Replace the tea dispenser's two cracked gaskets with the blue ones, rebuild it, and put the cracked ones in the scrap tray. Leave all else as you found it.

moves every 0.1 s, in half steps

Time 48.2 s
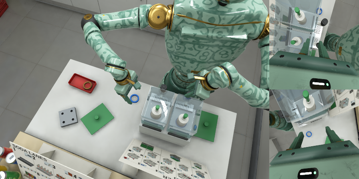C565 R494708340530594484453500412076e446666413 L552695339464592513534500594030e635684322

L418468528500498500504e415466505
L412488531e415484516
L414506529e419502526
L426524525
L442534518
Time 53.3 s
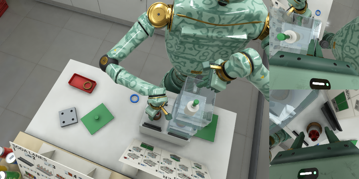C565 R521737325505600496432500427070e465691375 L562677337462592513533500594003e640669318

R500534500
R499520501
R500508503
hold
R500500500
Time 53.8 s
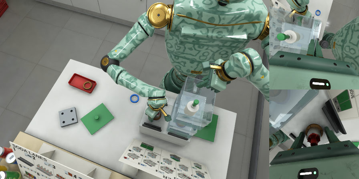C565 R521741326505600496432500427070e466694376 L562677337463592513533500594003e640669318

R500500500500500500460
R501498501500500500460
R501498501500500500460
R500498500500500500490
R500494500500500500490
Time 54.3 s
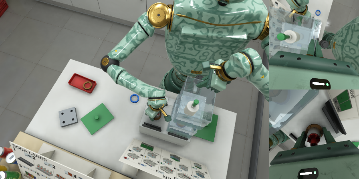C565 R521741325505600496432500427056e466694376 L562677337463592513533500594003e640669318

R500474500500500500490
R500448503
R500426503
R499418501499500501500e490456482
R496428504
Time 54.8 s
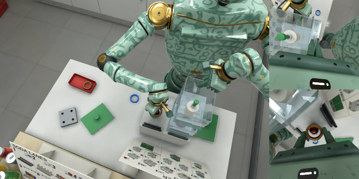C565 R521725326505600495432499427056e463685373 L562677337462592513533500594003e640669318

R487448510500502500500
R460470522501506499500
R433488538501510499500
R416502549500512500500
R409510553501512501500
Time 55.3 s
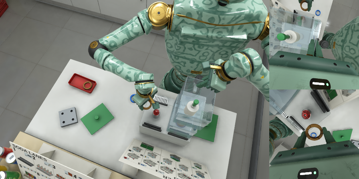C565 R505720334505600494426500432056e454678385 L561677337462592513533500594003e640669318

R408514555501512501500
R409514553500512500500
R409516553500512500500
R411520552500514500500
R409522553500514500500
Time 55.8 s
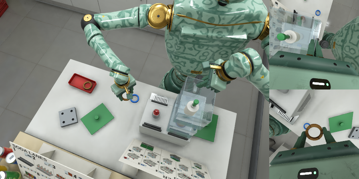C565 R480725349504600494419500442056e446665413 L561677338462592513533500594003e640669318

R409522553501512501500 L500498500
R411522552501512501500
R411524552499514501500
R411526552499514501500
R412526553500512500500
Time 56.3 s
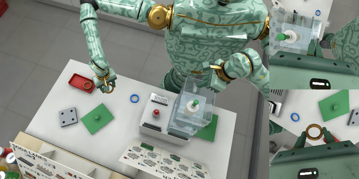C565 R456732363503600494412500452056e448648430 L561677337462592513533500594003e640669318

R412528553500512500500
R412530553501512501500
R413532552501512501500
R413534552499514501500
R413536552499514501500e500510508
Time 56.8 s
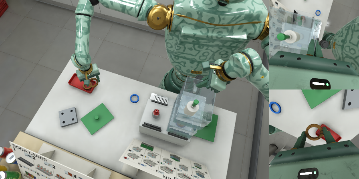C565 R432741377503600493407500463056e450643435 L561677337462592513533500594003e640669318

R416538552501512501500
R418540550501512501500
R418544550500514503500
R419548549500514503500
R425552546500512500500
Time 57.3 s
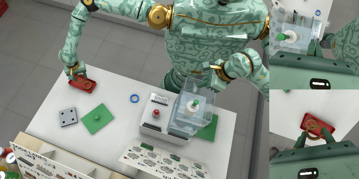C565 R412751389502600493404500473056e448650433 L561677337462592513533500594003e640669318

R433556543500512500500
R445556535501510501500
R467544521501508501500
R487528510
R497512503
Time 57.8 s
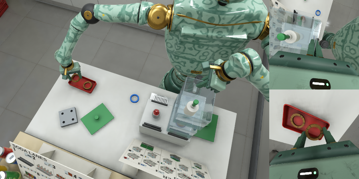C565 R399764397502600493402500481056e446661425 L561677337463592513533500594003e640669318

hold
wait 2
R503500500
R503512500499502501500
R504534499496502501500
R503546497
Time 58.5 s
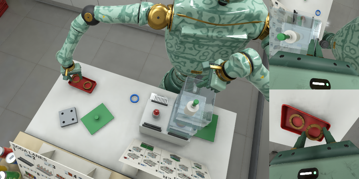C565 R399768397501600492402500482056e446664424 L561677337462592513533500594003e640669318

R500544500
R501534501499500501500
R501524501
R500514503500500500514
R500506503500500500507
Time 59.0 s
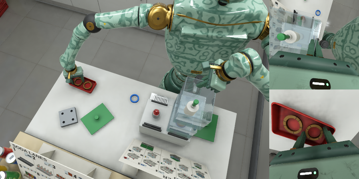C565 R399776396501600491402499482059e447671420 L561677337463592513533500594003e640669318

hold
hold
R500484500
R501458499
R506440497
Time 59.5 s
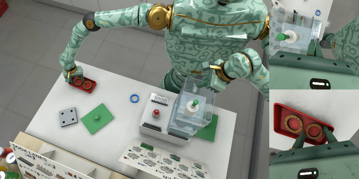C565 R399774396501600491402499482063e446667422 L561677337463592513533500594003e640669318

R513438496500498500500
R531444489499492499500
R561454476499488499500
R584464468499486499500
R594472467497484497500e510460530
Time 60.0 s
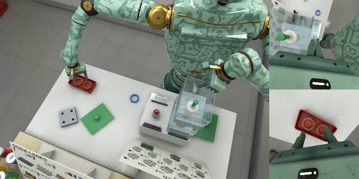C565 R411759392501600491403499475063e447652431 L561677337463592513533500594003e640669318

R596478467497484497515e508472523
R598484465497484497500
R599490467499484496500
R599494467499484496500
R599496467497484497500
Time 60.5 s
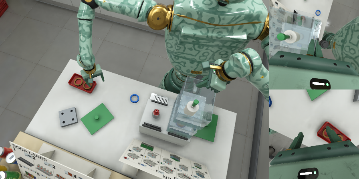C565 R437756383504599489408500460078e449647434 L561677337463592513533500594003e640669318

R599498467497484497500
R599502467497484497500
R598506468497484497500
R598508468499484499500
R598512468500484497500
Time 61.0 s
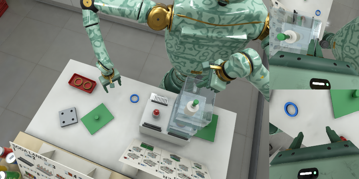C565 R464757374507599488415500447078e447651430 L561677337463592513533500594003e640669318

R595516468499484499500
R596522469497484497500
R591526472497486497500
R579530475499486499500
R558528482499490499500
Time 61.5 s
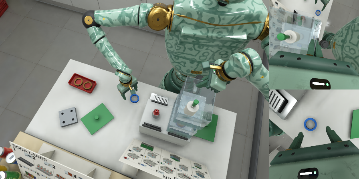C565 R488763365510599488424500435078e446668419 L561677337463592513533500594003e640669318

R533522490499494499500
R513514499500496500500
R504506501
R501500501
hold
hold
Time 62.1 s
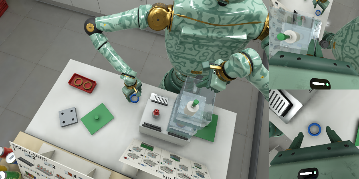C565 R493767364511599488426500433078e447673416 L561677337463592513533500594003e640669318

R499518504499500499492
R499538507
R500544506
R500542503e506522486
R501532501e504516487
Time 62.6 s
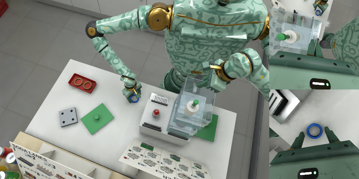C565 R492776365511599488426500433070e448678415 L561677337463592513533500594003e640669318

R500518500
R500508503
hold
R500500500500500500460
R500500500500500500460
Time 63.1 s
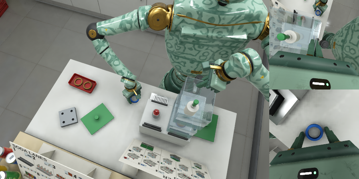C565 R492778365511599487426500433069e449679414 L561677337463592513533500594003e640669318

R501500501500500500460
R501500501500500500490
R501494501500500500490
R500472500500500500490
R500444497
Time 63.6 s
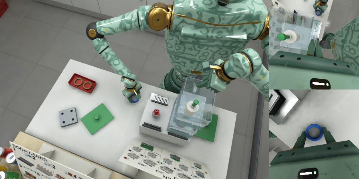C565 R492777365511599488426500433057e448678414 L561677337463592513533500594003e640669318

R503420492500498500500
R506404483500496500500
R510400473
R516404465500496500500
R521406459
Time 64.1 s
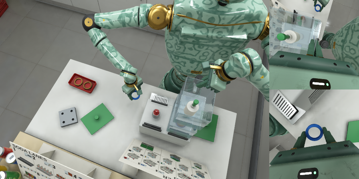C565 R494751359511599487428499431057e446668417 L561677337463592513533500594003e640669318

R526410458500496500500
R531414452
R537418446503498500500
R543424441503496500500
R548430438500496500500
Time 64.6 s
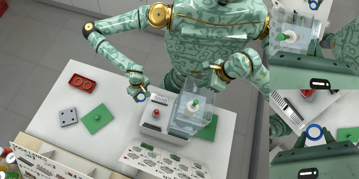C565 R503729346512599489430500429057e447671404 L561677337463592513533500594003e640669318

R556442434e523512401
R560454432500496500500
R561472434
R557488441
R538502462497498500500
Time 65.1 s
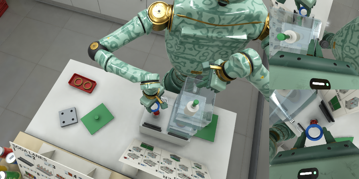C565 R519719328512599489432501427057e456674378 L561677337463592513533500594003e640669318

R518510485
R506508497
hold
hold
R501516501
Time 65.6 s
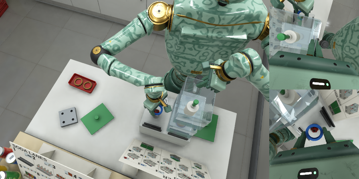C565 R521720326512599488432500427057e458676376 L561677337463592513533500594003e640669318

R501534501503500500500
R501536501
R500530500
R500528503
R500526503
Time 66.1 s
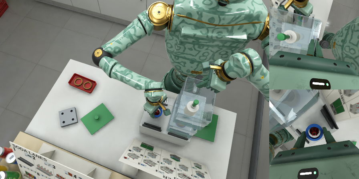C565 R521729326512599490432501427057e459680377 L561677337463592513533500594003e640669318

R501526501
R500528500
R501534501
R501536501
R501530501497502500500
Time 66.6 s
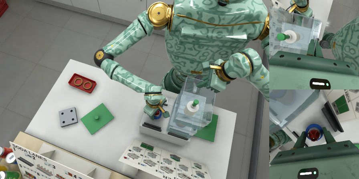C565 R521737326512599490432501426057e460685378 L561677337463592513533500594003e640669318

R499522501499502501515
R499510501500500500500
hold
hold
R501494501
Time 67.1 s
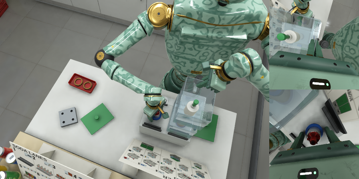C565 R521741326512599489432500427072e460686379 L561677337463592513533500594003e640669318

R501474501
R500452500
R500434500
R497426503
R486436508499496499500
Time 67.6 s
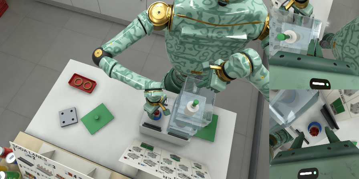C565 R521728326512599489432500427072e458679377 L561677337462592513533500594003e640669318

R472450517497490494500 L497496503
R450456527494484491500 L473490510
R435454534492482489504 L446484519
R428456538492480489500 L422484526e422484509
R428458538493480490500 L408488529e408490518
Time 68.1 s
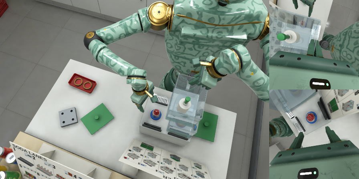C565 R507715333522596485443501418076e449670395 L551675341463592513533500594003e629666319

R436464535493482490500 L402500529e405498526
R446468528494486491500 L407516528e412510531
R463478520496490496500 L422542524e431534532
R480488511497494497500 L441566517e452556531
R493494504 L470578507e480568525
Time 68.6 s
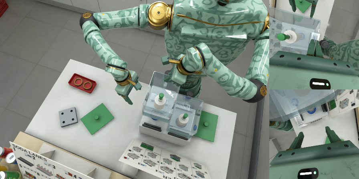C565 R494708339530594484453500412076e446662412 L528684347463592513533500594003e609672327

L497576500e504570516
L509556497
L509532497497500500500
hold
L501502501
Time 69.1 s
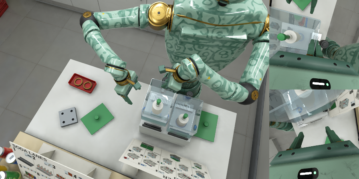C565 R494707339530594484453500412076e446662413 L528697347463592512533501594003e610683329

hold
hold
hold
hold
R480520500499506499500 L501520501500500500500
R456542498497512497500 L503542503
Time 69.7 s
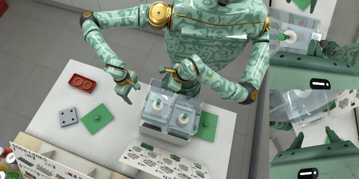C565 R493709339530594483452500412076e446662414 L528699347463592512533501594003e610685329

R438558497497518497500 L503544503500502500500
R428566495497520497500 L501534501
R425570495496522496500 L501530499e503528514
R424572494494522497478 L501528501
R424572494494522497500 L501530501
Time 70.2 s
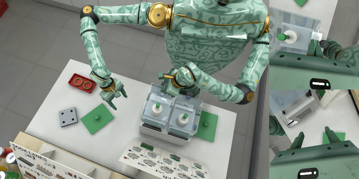C565 R474727338530592475437500423058e446660421 L528710347463592513534500594003e612693333

R424574494494522497500 L501532501
R422574492494522497500 L501530501
R425574492494522497500 L501524501500500500527
R426576494496522496500
R428574493496522496500 L501498499
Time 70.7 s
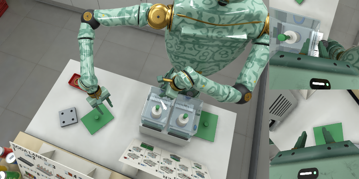C565 R453748336528589465423500437054e446665418 L528716348463592514534500594030e614698335

R434574493496522499500 L501472499
R445568493496520499500 L500448500e489464483
R465548496497514500500 L501436501e487456482
R483528500497508500500 L507438499500498500500e496456479
R496512499 L533448490500496500500e521464473
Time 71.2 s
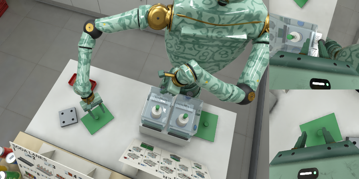C565 R441763334525588459415500448054e447673413 L529704347463592513533500594030e612689331

L560460481501494501500
L579470472500492503500
L591476467500490503500e586490471
R501498501 L595484465501490501500e593498478
L596492467501490501524e596504486
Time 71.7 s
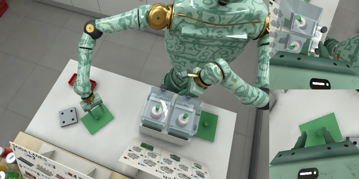C565 R441763334525588459414500448054e447674413 L549696340459591510525501597030e632685323

L598504465501492501500e600512496
L596514464501492501500e603520508
L592528465501490501500e599532520
L588540467501490501500e595542533
L582554469501490501500e587552546
